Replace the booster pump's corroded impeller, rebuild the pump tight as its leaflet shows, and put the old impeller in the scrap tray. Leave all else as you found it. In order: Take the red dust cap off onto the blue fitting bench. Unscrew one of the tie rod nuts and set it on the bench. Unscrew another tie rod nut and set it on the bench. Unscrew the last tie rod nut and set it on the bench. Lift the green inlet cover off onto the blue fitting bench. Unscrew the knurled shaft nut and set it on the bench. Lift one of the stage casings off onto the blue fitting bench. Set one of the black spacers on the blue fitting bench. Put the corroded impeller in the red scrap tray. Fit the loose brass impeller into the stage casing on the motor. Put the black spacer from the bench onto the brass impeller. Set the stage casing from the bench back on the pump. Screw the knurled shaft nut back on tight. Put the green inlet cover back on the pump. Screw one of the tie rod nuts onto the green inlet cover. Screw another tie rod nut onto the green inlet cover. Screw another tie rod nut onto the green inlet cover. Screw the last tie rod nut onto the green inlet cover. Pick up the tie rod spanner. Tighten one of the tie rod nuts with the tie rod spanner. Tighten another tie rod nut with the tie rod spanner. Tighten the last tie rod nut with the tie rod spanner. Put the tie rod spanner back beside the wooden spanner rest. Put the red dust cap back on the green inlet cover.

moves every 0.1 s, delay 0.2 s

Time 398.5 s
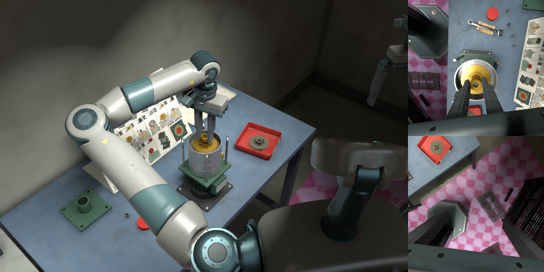C544 R635671464500600501599500515128e701630416 L499709463500600500417500555027e429658418

hold
L500500499501504500500
hold
hold
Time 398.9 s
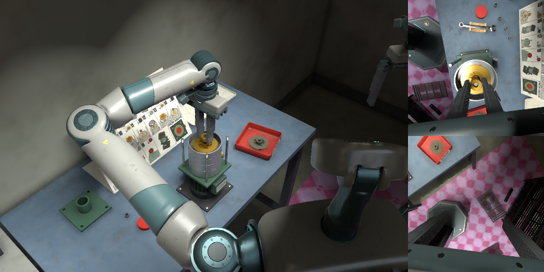C544 R635671464500600501599500515128e701630416 L499709463500600500423500563027e429659418

L500500499501501500510
L500500499500501500508
hold
hold
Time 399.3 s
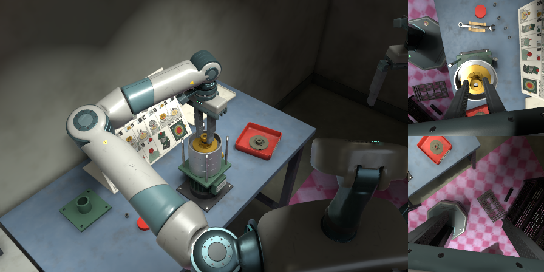C544 R635671464500600501599500515128e701630416 L499709463500600500423500564035e429659418

L500501499500497500500
L500501499500481500500
L500501499500463500500e500492497
L500501499501448500500
L500500499501442500500
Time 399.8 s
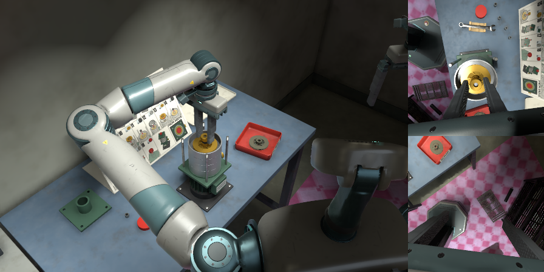C544 R635671464500600501599500515128e701630416 L499709463500600500415500553035e429658418

L499500498500449500500
L499500498500461499465e500491496
L499501499500477499500
L500501499500488500500
